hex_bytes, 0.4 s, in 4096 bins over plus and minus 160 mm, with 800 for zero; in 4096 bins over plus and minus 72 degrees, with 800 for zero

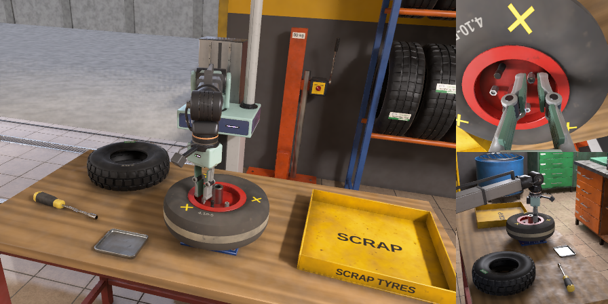R -39 449 793, 0 100 0, -82 0 57, 14. Base. Camera 586, 2 39 92, 100 -5 0

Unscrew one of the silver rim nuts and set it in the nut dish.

7E17F2833801804C94DA1800800800
